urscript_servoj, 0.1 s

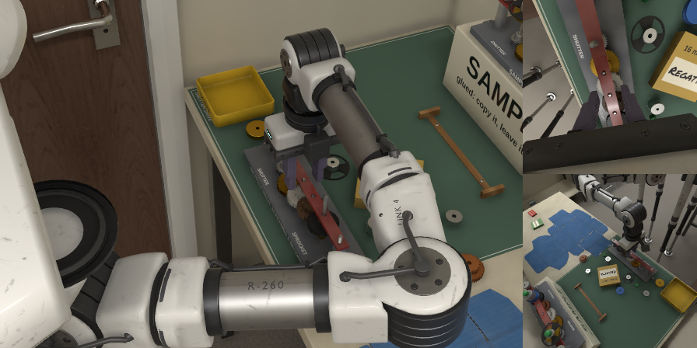R joints 33 97 -85 120 98 -92 -1, 612 190 74, 1 -1 -100, 100 -2 1, 34. Torso joints 577. Base. Camera 246 -487 908, 27 62 -74, 92 -39 1
servoj([0.5803, 1.6946, -1.4757, 2.0963, 1.7153, -1.5976, -0.0251])
rq_move(177)
set_torso([0.577])
set_base([0.000, 0.000, 0.0000])

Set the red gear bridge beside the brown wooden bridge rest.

servoj([0.5798, 1.6847, -1.4875, 2.0969, 1.7045, -1.5932, -0.0247])
